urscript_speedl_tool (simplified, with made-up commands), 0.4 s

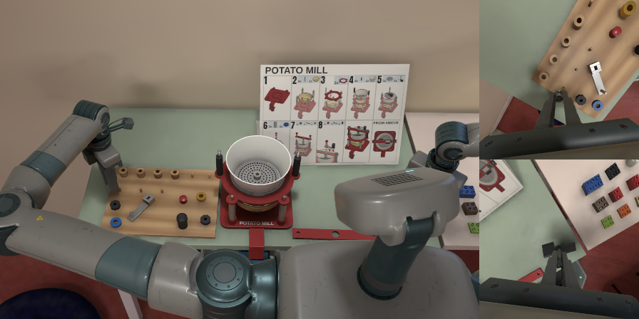R 482 1049 732, 0 100 0, 76 0 -65, 10. L -344 1087 835, 0 100 0, 64 0 -77, 19. Base. Camera 1131, 1 76 65, 100 -1 0

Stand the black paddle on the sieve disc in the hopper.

right: speedl(in_tool([-0.004, -0.012, -0.041, 0.00, 0.00, 0.00]), a=5)
right: rq_move(255)
left: speedl(in_tool([0.000, -0.001, -0.001, 0.00, 0.00, 0.00]), a=5)
left: rq_move(238)
set_base([0.000, 0.000, 0.000])
